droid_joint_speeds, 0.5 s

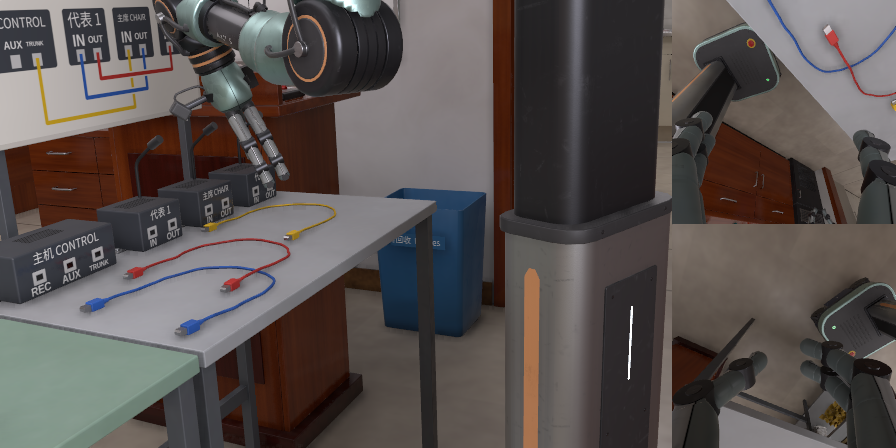R joints -35 57 104 52 -62 -132, 273 -457 929, 3 4 -100, -82 57 0, 30, tips 0 -24 145, 12 23 147, -12 23 147. L joints -14 1 120 23 -108 165, 316 157 999, -7 -35 -93, 93 -36 7, 126, tips 0 75 145, 12 -74 147, -12 -74 147. Torso joints 932. Base. Camera -605 758 1194, 76 -60 -26, -63 -77 -6

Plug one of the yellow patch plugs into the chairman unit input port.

[0.00, 0.00, 0.00, 0.00, 0.00, 0.00, 0.76, 0.000, 0.000, 0.000, 0.000, 0.000, 0.000, 0.000, 0.000, 0.000, 0.00, 0.00, 0.00, 0.00, 0.00, 0.00, 0.00, 0.000, 0.000, 0.000, 0.000, 0.000, 0.000, 0.000, 0.000, 0.000, 0.000, 0.007, -0.042, 0.198]
